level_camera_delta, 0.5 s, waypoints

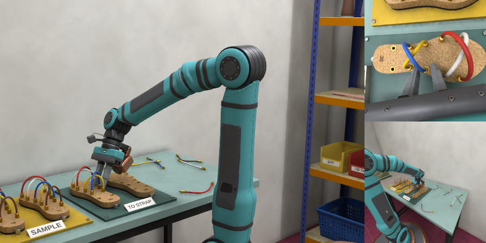R -283 571 1633, -25 88 -40, -80 4 60, 24. Camera 627, 0 21 98, 100 -1 0

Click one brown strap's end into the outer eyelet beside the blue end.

R503468516509484495500
